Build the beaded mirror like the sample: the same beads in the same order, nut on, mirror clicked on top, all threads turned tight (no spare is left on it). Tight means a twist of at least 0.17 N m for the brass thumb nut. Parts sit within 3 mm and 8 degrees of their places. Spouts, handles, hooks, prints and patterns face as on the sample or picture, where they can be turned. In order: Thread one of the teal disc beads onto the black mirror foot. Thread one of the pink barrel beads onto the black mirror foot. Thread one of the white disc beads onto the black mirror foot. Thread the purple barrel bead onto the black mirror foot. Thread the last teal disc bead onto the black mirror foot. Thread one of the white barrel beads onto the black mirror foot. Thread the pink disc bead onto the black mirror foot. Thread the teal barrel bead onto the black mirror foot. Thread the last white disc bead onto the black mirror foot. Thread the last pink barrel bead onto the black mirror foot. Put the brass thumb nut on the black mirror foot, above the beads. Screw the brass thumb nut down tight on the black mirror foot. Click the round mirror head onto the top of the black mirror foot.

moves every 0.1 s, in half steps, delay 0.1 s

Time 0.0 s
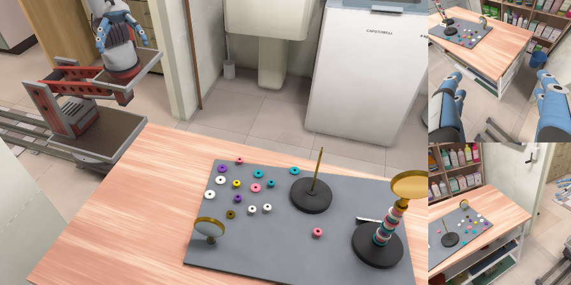C546 R414626490517562424403497476126t518426647i518574647m482574647r482426647e353556612

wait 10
B503500498
B509500494
B519500488
B529500481
B538501475
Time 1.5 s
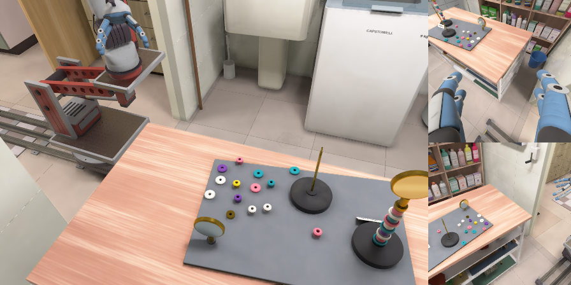C546 R416625483515562423402498480126t518426647i518574647m482574647r482426647e360556607

B546502469
B553503465
B559505461
B564507458
B568509455
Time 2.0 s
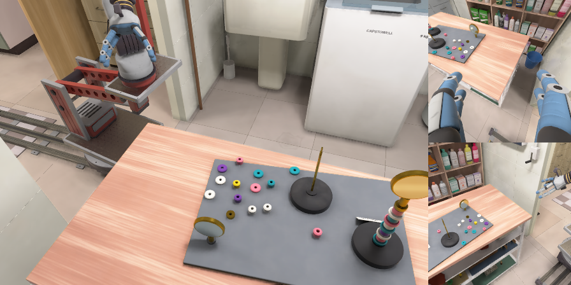C546 R425625460504562422400498493126t518426647i518574647m482574647r482426647e386556590

B570512453
B570515453
B568517454
B565518455
B561519457
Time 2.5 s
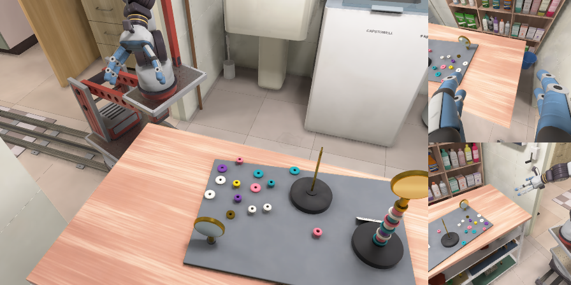C546 R435626432491562422400498510126t518426647i518574647m482574647r482426647e418556567

B556520461
B550519465
B543518469
B535516474
B526512481
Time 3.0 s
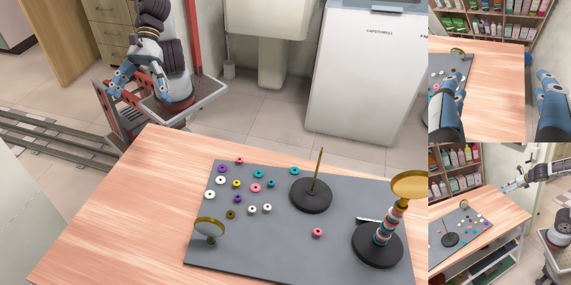C546 R441625415481562424402498522126t518426647i518574647m482574647r482426647e441556551

B517509487
B509505493
hold
hold
hold
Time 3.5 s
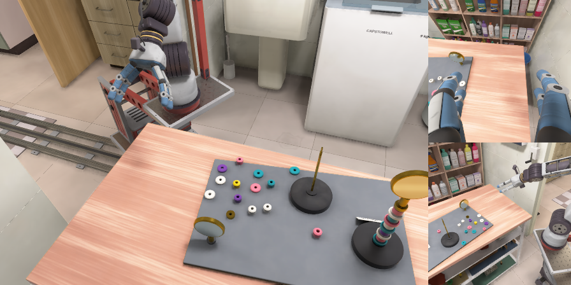C546 R442625412479562424403497524126t518426647i518574647m482574647r482426647e445556548

hold
hold
R505500496503492507500t500504500i500496500m500496500r500504500
R512500491505484515500t500507500i500493500m500493500r500507500
R525500482510472525500t500510500i500490500m500490500r500510500
R535500477514460534500t500510500i500490500m500490500r500510500
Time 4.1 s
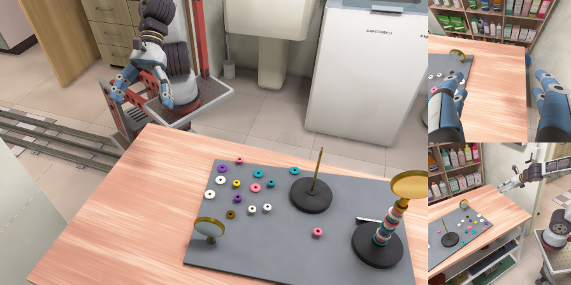C546 R444626411481563425402490517120t518432647i518568647m482568647r482432647e445555546

R544500470515450542500t500509500i500490500m500490500r500510500
R548500471515446544500t500506500i500490500m500490500r500510500
R551500470514444546500t500505500i500489500m500489500r500511500
R553502471512442545500t500505500i500489500m500489500r500511500
R555504470511442544500t500507500i500489498m500489498r500511498
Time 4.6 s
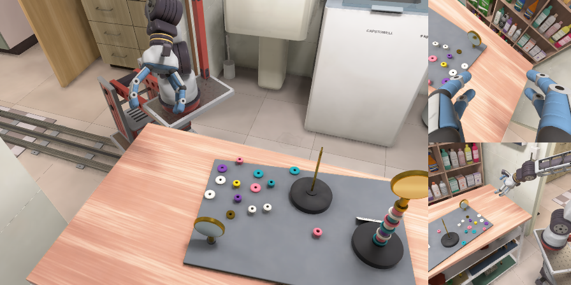C546 R456626403490567427417454469091t518444647i518552647m482552647r482448647e444552535

R557502471509442543500t500508499i500489493m500489493r500511493
R561504474508440545500t500508500i500489489m500489489r500511489
R562504475506440544500t500508497i500490487m500490487r500510487
R562506475505440543500t500509493i500490490m500490490r500509490
R564506476503438542500t500509490i500496494m500496494r500504494
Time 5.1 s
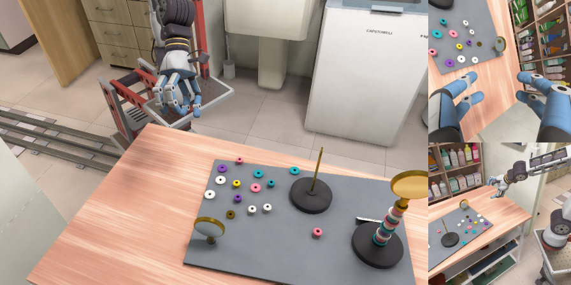C546 R472627396501571430467434433060t518457645i518533634m482533634r482467634e445550524

R567506478503438542500t500509488i500497498m500497498r500503498
R569506479500438542500t500509490i500497499m500497499r500503499
R570506482498438541500t500508496i500496499m500496499r500504499
R570508482498438538500t500507502i500485494m500485494r500515494
R572508485496438537500t500496502i500499500m500499500r500501500
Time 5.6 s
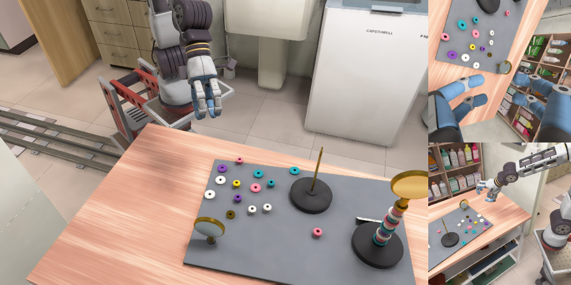C546 R490628391512574434533434432039t518471632i518527630m482527630r482473630e448549513

R575508485493436538500t500498498i500503502m500503502
R576510487493436538500t500503496i500504502m500504502r500496502
R576512490492436537500t500513494i500490496m500490496r500510496
R579510494490436536500t500501499i500499500m500499500r500501500
R579512494488436535500t500497501i500504501m500504501r500496501
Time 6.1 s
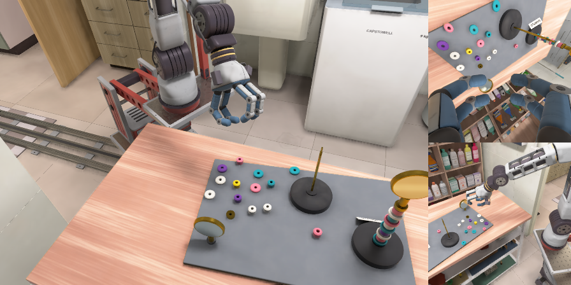C546 R510631388523576440582452470026t518478629i518520628m482520628r482480628e454550502

R581514498489436533500r500492503
R582514500487436532500i500505501m500505501
R581514502485434533500
R582516503484434530500
R579514506483438527500
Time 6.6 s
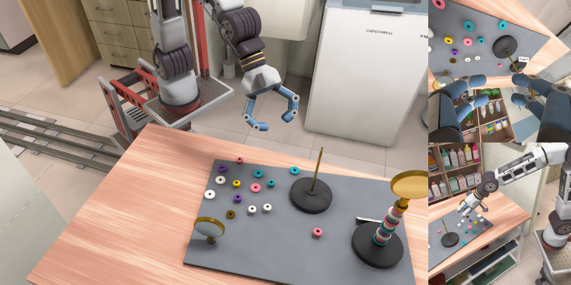C546 R532635389533578447594480528039t518472631i518527630m482527630r482473631e462552493

R573514507483444525500
R554510507487458518500
R535508505493472512500
R517502503497486505500
hold
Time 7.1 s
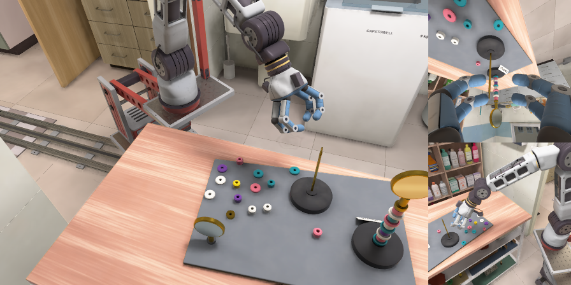C546 R547638391539579453577500564039t518472631i518527630m482527630r482473631e467553488

hold
hold
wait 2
R500508500e500506500
R500520500e500520500
R501534498e500534500
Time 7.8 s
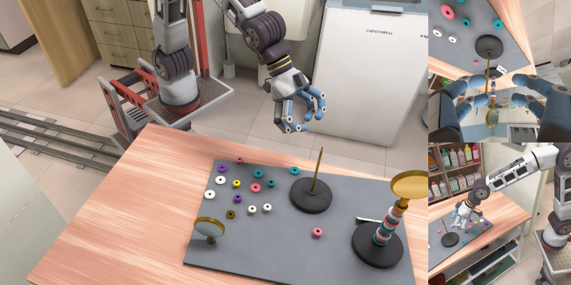C546 R547639391539579453577500564039t518472631i518527630m482527630r482473631e467555488

R501546498e501542498
R500556500e502544497
R499554502e501544498
R499546502e500542500
R500540500e500542500
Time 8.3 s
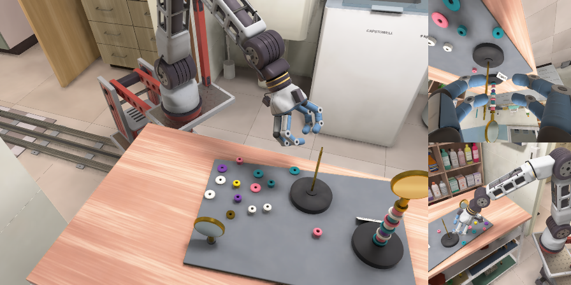C546 R547651391539579453577500564039t518472631i518527630m482527630r482473631e468566487

R500540500e499542502
R500544500e499544502
R499544502e499544502
R500544500e499544502
R500542500e499544502
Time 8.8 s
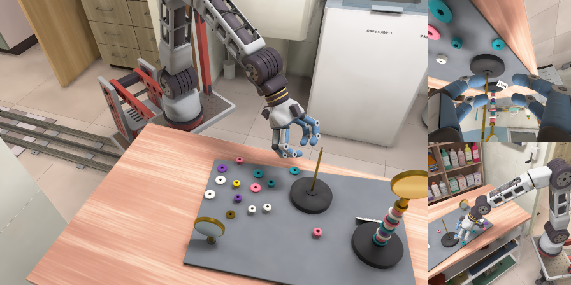C546 R547663391539579453577500564039t518472631i518527630m482527630r482473631e467578487

R500538500e499544502
R500528500e497542505
R500516500e498526503
hold
R500498500
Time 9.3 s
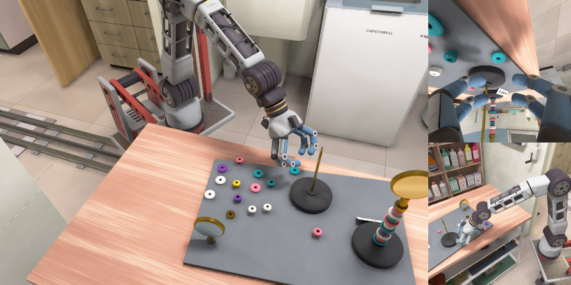C546 R547670391539579453577500564039t518472631i518527630m482527630r482473631e467586488

hold
hold
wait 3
R501510498
R500522496
R501532494
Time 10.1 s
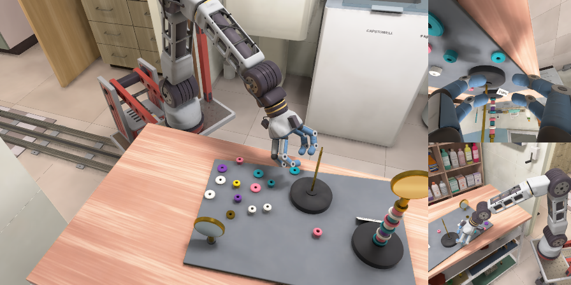C546 R547671390539579453577500564039t518472631i518527630m482527630r482473631e468586487

R503536495
R503534495497500501500
R501530498t500503500i500499500m500499500r500502500
R500524500
R500520500t500504499i500496499m500496499r500504499
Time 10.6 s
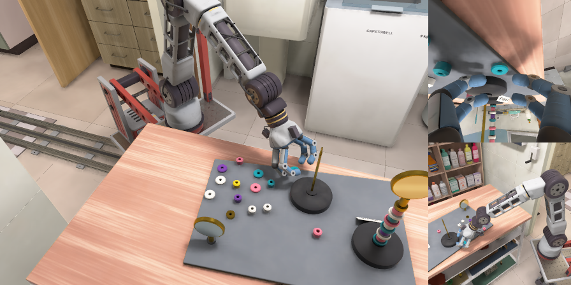C546 R547680389539579452577501564037t518474631i518527630m482527630r482473631e470587484

Rt500501500i500499500m500499500r500501500
R500504500
Rt500501499i500496499m500496499r500505498
Rt500499500i500499500m500499500r500501500
Rt500503501i500496501m500496501r500504501
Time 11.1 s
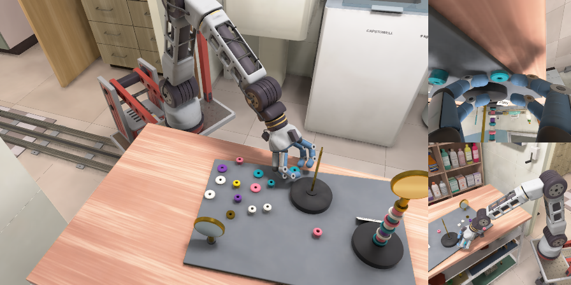C546 R548682389539579452577501564031t518476630i518524630m482524630r482477630e471587483

Rt500506501i500494501m500494501r500506501
Rt500510500i500491500m500491500r500509500
Rt500509500i500495500m500495500r500505500
Rt500497499i500500499m500495500r500505500
Rt500498498i500497498m500499500r500501500
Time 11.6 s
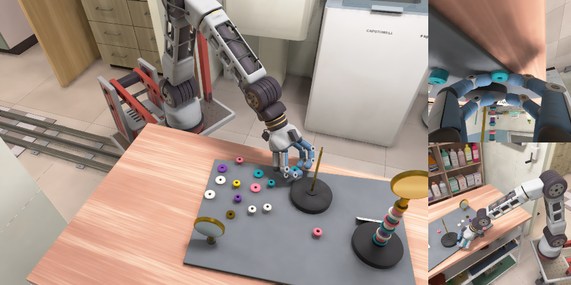C546 R547681389539579452577501564023t518482632i518521632m482516630r482485630e471587484

Rt500501497i500492496m500495497r500505497
hold
Rt500505499i500493498m500496498r500504498
hold
Rr500502500
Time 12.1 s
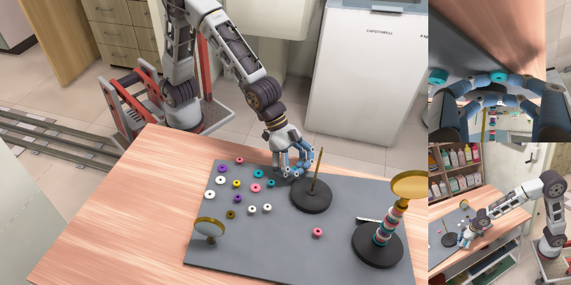C546 R547681389539579452577501564023t518480631i518519631m482510628r482491628e471587484

Rt500505498i500492497m500498500
Rt500506497i500490496m500497499r500503499
Rt500507496i500488494m500496498r500504498
Rt500508496i500487494m500496498r500504498
Rr500504498
Rr500502499
Ri500486493m500497498r500503498
Rt500509495i500485493m500496498
R500494500
R500482500r500503498
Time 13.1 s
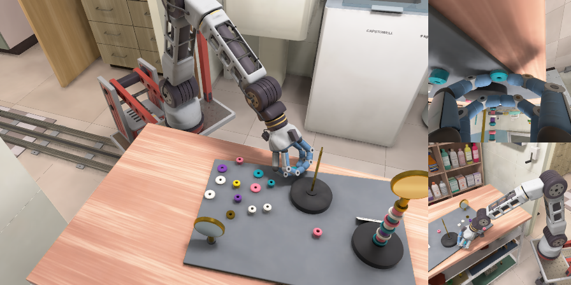C546 R547681389539579452577501564022t518480631i518519631m482507626r482494626e471587484

R500462496t500508496i500487493m500498499r500502499
R499446490501502498500t500505497i500491496m500502501r500498501
R495430481t500504498i500492497m500503502r500497502
R494414471500502500500
R494402464500502500500
